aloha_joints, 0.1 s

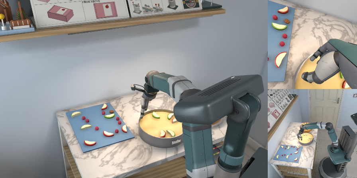R joints 28 15 94 52 29, 540 -220 101, -8 37 -93, 58 -74 -35, 25, tips 15 19 124, 15 74 125, 6 44 74. Torso joints 470. Base. Camera -200 635 894, 59 -63 -50, -72 -69 1
[0.485, 0.269, 1.633, 0.915, 0.500, 0.26, 0.015, 0.019, 0.124, 0.015, 0.074, 0.125, 0.006, 0.044, 0.074, 0.470, 0.000, 0.000, 0.000]

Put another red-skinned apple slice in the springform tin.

[0.422, 0.243, 1.697, 0.759, 0.210, 0.26, 0.015, 0.019, 0.124, 0.015, 0.074, 0.125, 0.006, 0.043, 0.074, 0.470, 0.000, 0.000, 0.000]
